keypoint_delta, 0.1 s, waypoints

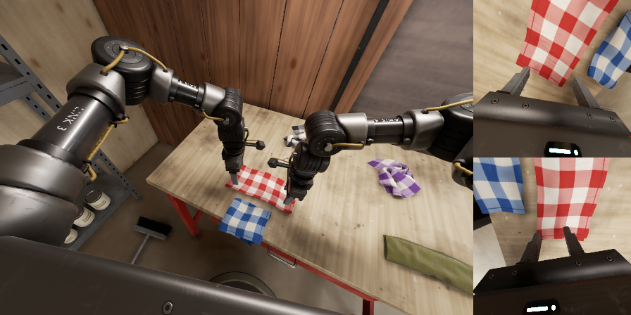R 176 561 296, -6 100 2, 21 0 98, 44. L 6 561 394, 9 100 -3, -21 -1 -98, 84. Base. Camera 1445, 0 77 64, 100 0 0

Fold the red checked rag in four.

R499498515505500489496500507 L505498490507499501489500504 B500500500
